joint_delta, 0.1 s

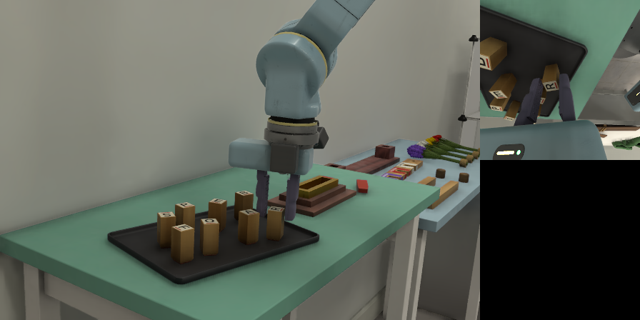R joints 16 28 19 118 -26 42 -105, 496 -3 46, 0 1 -100, -95 -31 0, 26. Torso joints 378. Camera 159 601 268, 55 -80 -22, -82 -57 5

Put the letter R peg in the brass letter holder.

R498503499499499497503475
